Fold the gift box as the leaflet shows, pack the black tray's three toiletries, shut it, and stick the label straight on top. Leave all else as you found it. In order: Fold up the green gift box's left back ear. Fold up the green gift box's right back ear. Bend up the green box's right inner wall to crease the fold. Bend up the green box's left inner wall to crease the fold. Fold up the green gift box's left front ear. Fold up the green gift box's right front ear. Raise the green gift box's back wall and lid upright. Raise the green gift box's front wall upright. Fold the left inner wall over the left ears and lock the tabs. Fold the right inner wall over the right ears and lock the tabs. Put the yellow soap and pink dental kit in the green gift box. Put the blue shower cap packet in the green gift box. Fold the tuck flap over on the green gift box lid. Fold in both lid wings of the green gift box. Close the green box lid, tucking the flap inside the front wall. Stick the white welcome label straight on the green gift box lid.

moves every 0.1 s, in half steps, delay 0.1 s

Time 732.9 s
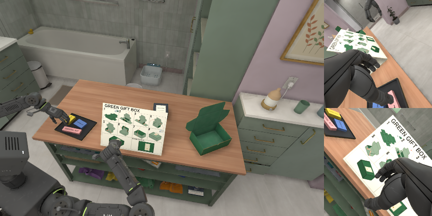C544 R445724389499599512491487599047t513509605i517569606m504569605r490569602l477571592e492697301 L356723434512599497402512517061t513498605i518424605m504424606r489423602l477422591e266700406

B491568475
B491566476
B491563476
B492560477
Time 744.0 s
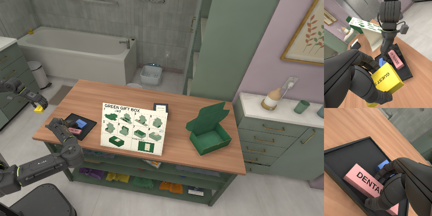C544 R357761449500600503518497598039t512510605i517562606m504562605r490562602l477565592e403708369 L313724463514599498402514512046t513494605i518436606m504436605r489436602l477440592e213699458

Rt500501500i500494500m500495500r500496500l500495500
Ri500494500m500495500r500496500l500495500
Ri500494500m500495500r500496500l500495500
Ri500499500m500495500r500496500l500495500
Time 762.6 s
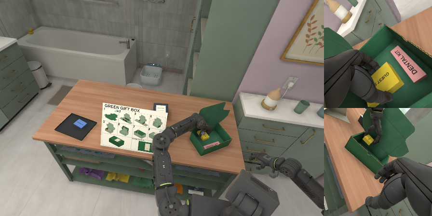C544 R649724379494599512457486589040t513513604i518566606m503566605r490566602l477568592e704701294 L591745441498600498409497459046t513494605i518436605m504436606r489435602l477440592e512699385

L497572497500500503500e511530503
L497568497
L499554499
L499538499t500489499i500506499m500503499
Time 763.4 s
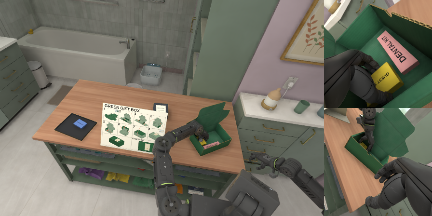C544 R649724379494599513457486589040t513513604i518566606m503566605r490566602l477568592e704701294 L591762441495600498409495459048t513495605i518435605m504435606r489435602l477439592e515707386

Lt500502500i500498500m500497500r500497500l500497500
Lt500504500i500496500m500496500r500496500l500496500
Lt500502500i500497500
L497494497i500494500m500494500r500494500l500492500
L497476497t500504500i500490500m500490500r500490500l500486498
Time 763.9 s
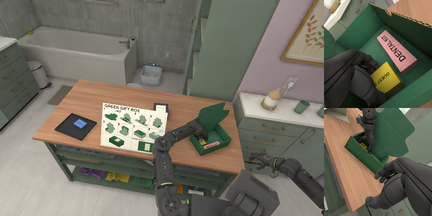C544 R649724379494599512457486589040t513513604i518566606m503566605r490566602l477568592e704701294 L590762441495600498409495459055t513498605i518431605m504430606r489431602l477435592e514707386

L497450497t500503500
L499418499502500496500t500502500m500495499
L497394497503500492500l499497499e485452495
L489386494508498482500
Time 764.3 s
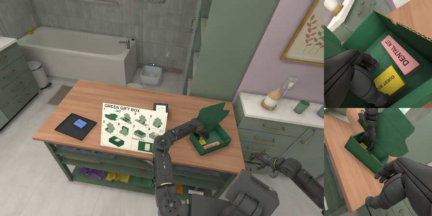C544 R649724379494599512457486589040t513513604i518566606m503566605r490566602l477568592e704701294 L590755441496600498409496459068t513501605i518421605m504421606r489421602l477421590e513704386

L478394485514498474500
L449420469512492475500
L421444451508488482500
L400466437503484492500e384478449
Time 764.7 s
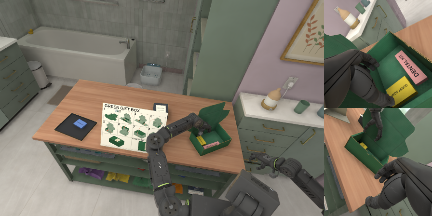C544 R649724379494599513457486589040t513513604i518566606m503566605r490566602l477568592e704701294 L587736439509599505410510457067t513501605i518421605m504421605r489421602l477420590e502697383

L395478431500484497500
L393484430497484500500
L393484430497482500500
L392484431499482501500
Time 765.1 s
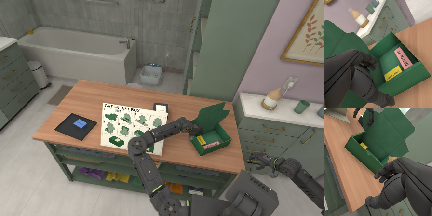C544 R649724379494599513457486589040t513513604i518566606m503566605r490566602l477568592e704701294 L569730427513599508416515449067t513501605i518421605m504421605r489421602l477420590e481693372

L393484430499482501500
L393486430499484501500
L395484431497484500500
L393484433497482503500
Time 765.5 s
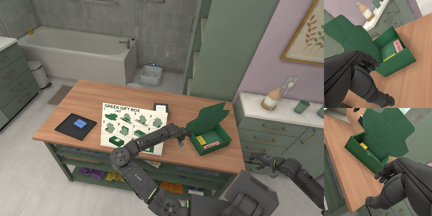C544 R648724379494599512457486589040t513513604i518566606m503566605r490566602l477568592e704701294 L550727415512599510422515439067t513501605i518421605m504421605r489421602l476420590e464695357

L395486434497482503500
L404486439499484501500
L420490446497488500500
L449492466499492501500
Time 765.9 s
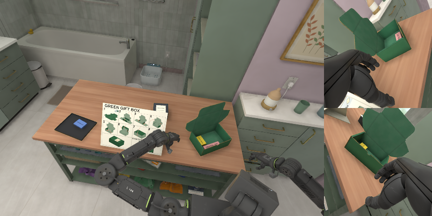C544 R648724379494599512457486589040t513513604i518566606m503566605r490566602l477568592e704701294 L531725403510599511429515431067t513501605i518421605m504421605r489421602l476420590e452700338

hold
L493500496
hold
hold
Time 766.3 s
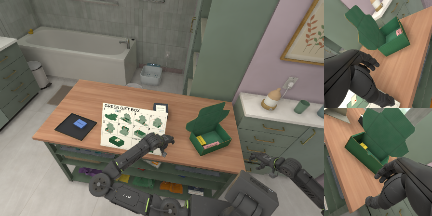C544 R648724379494599512457486589040t513513604i518566606m503566605r490566602l477568592e704701294 L525724399510599511431514429067t513501605i518421605m504421605r489421602l476420590e450702331

hold
B500504501
B501511502
B501520502
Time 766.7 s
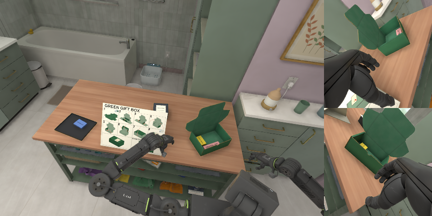C544 R648724379494599513456486589040t513513604i518566606m503566605r490566602l477568592e704701294 L524724399509599510431514429067t513501605i518421605m504421605r489421602l476420590e449702331

L493502501499500499500 B501528503
B502535505
B502542506
B502549506
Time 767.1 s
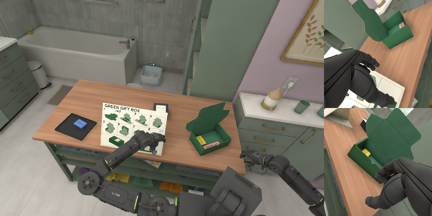C544 R633724383494599512455486588040t513513604i518566606m503566605r490566602l477568592e693701298 L509724401509599510432514428067t513501605i518421605m504421605r489421602l476420590e438702332

B502554507
B503559508
B503563508
B503566508
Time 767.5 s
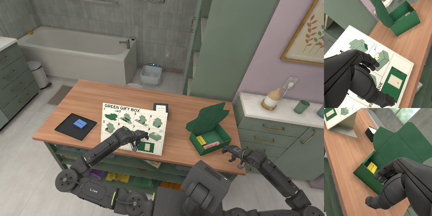C544 R607724389493599512453486587040t513513604i518566606m503566605r490566602l477568592e669701306 L483724405509599510434514426067t513501605i518421605m504421605r489421602l476420590e414702334

B503568509
B503570510
B503571510
B503570509
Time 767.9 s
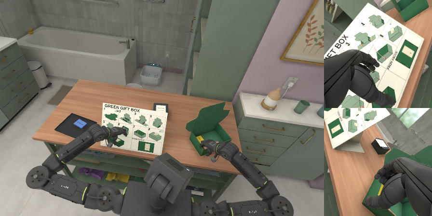C544 R575724397493599512451486586040t513513604i518566606m503566605r490566602l477568592e640701314 L450724409509599510436514424067t513501605i518421605m504421605r489421602l476420590e383702336

B503568509
B503566509
B503563508
B502559507
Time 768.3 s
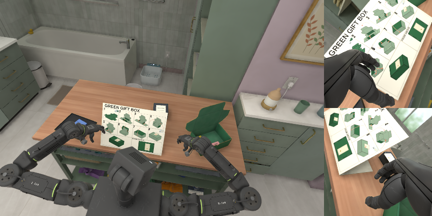C544 R542724403493599512449486585040t513513604i518566606m503566605r490566602l477568592e609701323 L417724412509599511438514423067t513501605i518421605m504421605r489421602l476420590e353702337

B502554507
B502548507
B502541506
B502535504
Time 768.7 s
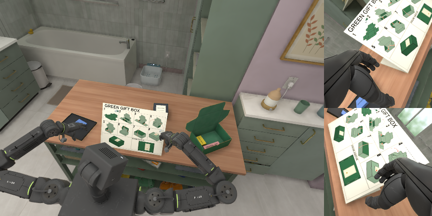C544 R517724407493599512447486584040t513513604i518566606m503566605r490566602l477568592e585701328 L392724413509599511440514421067t513501605i518421605m504421605r489421602l476420590e328702337

B502528503
B501519503
B500511502
hold
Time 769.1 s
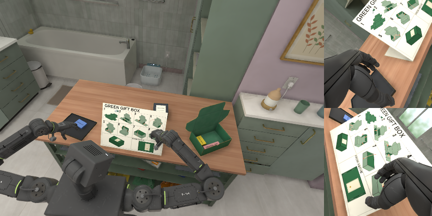C544 R505724409493599512446486583040t513513604i518566606m503566605r490566602l477568592e572701331 L380724414509599511441514421067t513501605i518421605m504421605r489421602l476420590e315702337

hold
hold
hold
hold
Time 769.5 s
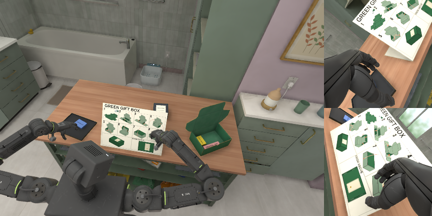C544 R506724409492599512446486583040t513513604i518566606m503566605r490566602l477568592e571701331 L380724414508599511440514421067t513501605i518421605m504421605r489421602l476420590e314702337

hold
L500498497
hold
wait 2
L492506524500498500500
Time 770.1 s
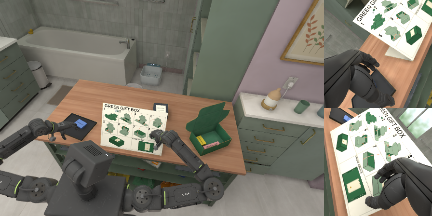C544 R505724409492599512446486583040t513513604i518566606m503566605r490566602l477568592e571701331 L380724414508599511441514421067t513501605i518421605m504421605r489421602l476420590e314702337

L484512553501496499500
L479520583501494499500
L474522598504492499500
L471524604504490499500
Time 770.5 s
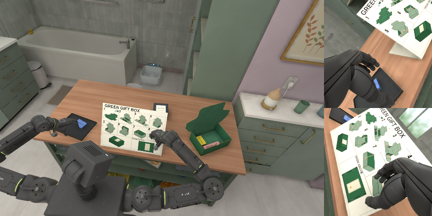C544 R505724409492599512446486583040t513513604i518566606m503566605r490566602l477568592e571701331 L377726424509599511443514419067t513501605i518421605m504421605r489421602l476420590e315701342

L470524605504490499500
L471526607504490499500
L471526607504492499500e530492570
L471528607506492500500
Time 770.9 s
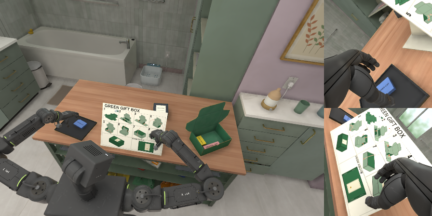C544 R505724409492599512446486583040t513513604i518566606m503566605r490566602l477568592e571701331 L372731444510599513447516417067t513501605i518421605m504421605r489421602l476420590e319700353

L470534602504492502500
L476554586498492504500
L482574563494494505500
L490580536493496507500
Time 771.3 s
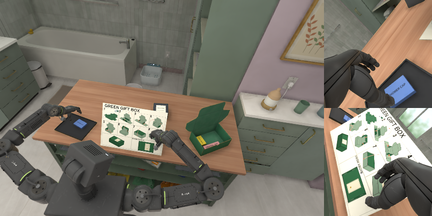C544 R505724409492599512446486583040t513513604i518566606m503566605r490566602l477568592e571701331 L368739461508599513451516414067t513501605i518421605m504421605r489421602l476420590e325700365

L495572515493498507500
L500546503496498504500
hold
L500504497
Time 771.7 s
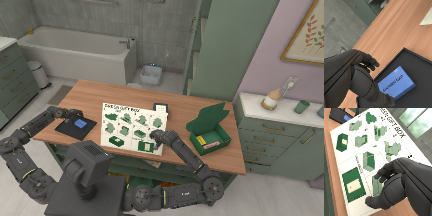C544 R505724409492599512446486583040t513513604i518566606m503566605r490566602l477568592e571701331 L367750465505599509452510413067t513501605i518421605m504421605r489421602l476420590e328704371

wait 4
L501498499
hold
hold
hold
L511508498499500501500
L519520496496500501500
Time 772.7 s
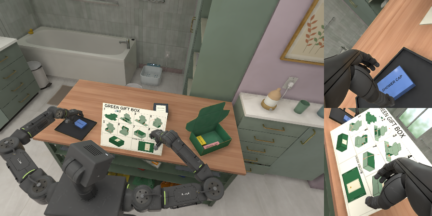C544 R505724409492599512446486583040t513513604i518566606m503566605r490566602l477568592e571701331 L367751465505599509452510413067t513501605i518421605m504421605r489421602l476420590e328704371

Re500502503 L517530498494500503500e511500515
L509534497494500503500
L501534499494500503500
L501536499494500503500
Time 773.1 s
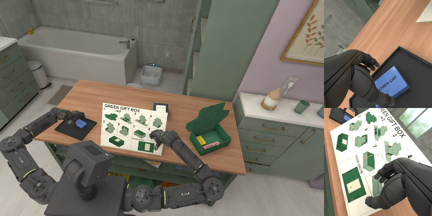C544 R505724409492599512446486583040t513513604i518566606m503566605r490566602l477568592e571702331 L369755465504600506452507413067t513501605i518421605m504421605r489421602l476420590e330704373

L500530500
L501522499497500503500
L500512497
hold
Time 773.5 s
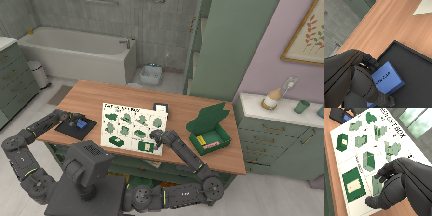C544 R505724409492599512446486583040t513513604i518566606m503566605r490566602l477568592e571702331 L369761465502600503451504413067t513501605i518421605m504421605r489421602l476420590e331706374

hold
Lt500498500i500503500m500503500r500502500l500508502
Lt500495500i500505500m500505500r500504500l500511502
Li500505500m500505500r500504500
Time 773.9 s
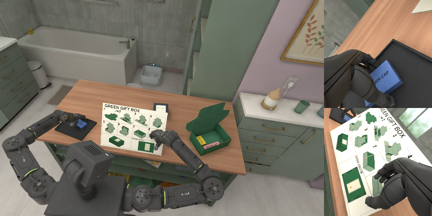C544 R505724409492599512446486583040t513513604i518566606m503566605r490566602l477568592e571702331 L369762464502600503451503413065t513500605i518422605m504422605r489422602l477424591e331706375

Lt499495500i500505500m500505500r500504500l500506500
Lt499495500i500505500m500505500r500505500l500505500
Li500505500m500505500r500505500l500505500
Lt500496500i500505500m500505500r500505500l500506500
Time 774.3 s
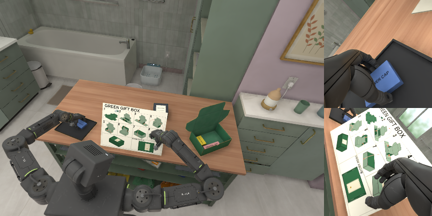C544 R505724409492599512446486583040t513513604i518566606m503566605r490566602l477568592e571702331 L369762464502600503451503413054t512495605i518428605m504428605r489427602l477433592e331706375

Lt500498500i500501500m499500500r500506500l500498500
Lt501492500i500502500m500501500
Lt501486500i500504500m500501500r500501500
Lt500484499i500506500m500503500r500501500
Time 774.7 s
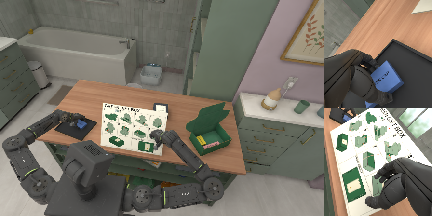C544 R505724409492599512446486583040t513513604i518566606m503566605r490566602l477568592e571702331 L369762464502600503451503413052t513494605i518430605m503430605r489431602l477433592e331706375

Li500508500m500504500
Lm500505499l500501500
hold
Li500508499
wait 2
L500482497503500497500
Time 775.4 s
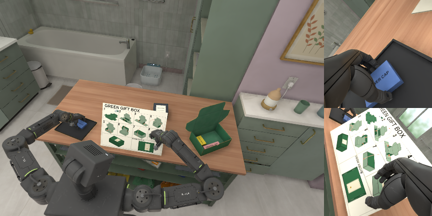C544 R505724409492599512446486583040t513513604i518566606m503566605r490566602l477568592e571702331 L369762464502600503451503413050t513493605i518430605m503430605r489430603l477433592e331706375

L500460497506500497500
L499426496511500495500
L499402493514500492500
L502388485516504491500e480470472
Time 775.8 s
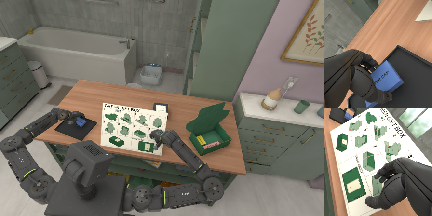C544 R505724409492599512446486583040t513513604i518566606m503566605r490566602l477568592e571702331 L369754464504600507452508413050t513493605i518430605m503430605r489430603l477433592e330705373

L508392468513510491500e477472467
L522412441509520495500e472482455
L531436416503528497500e471490451
L537456399500534500500t498486499r501502499e471496448
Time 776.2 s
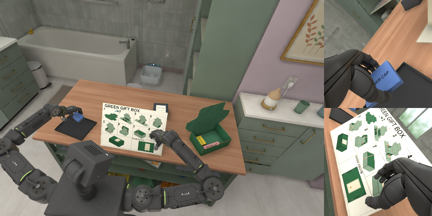C544 R505724409492599512446486583040t513513604i518566606m503566605r490566602l477568592e571701331 L372735458509599515446517418050t513493605i518430605m503430605r489430603l477433592e325700366

L539466392499538501500e475498452
L542472390497538503500
L542474390496538501500
L542474390496538501500
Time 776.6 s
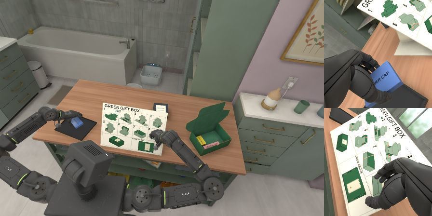C544 R505724409492599512446486583040t513513604i518566606m503566605r490566602l477568592e571701331 L379729439511599512429516432050t511493605i518430605m503430605r490430602l477433592e320700356

L540474391496538501500t501486499m500504500
L537476399496536501500
L533480415496530501500
L520488445497520500500
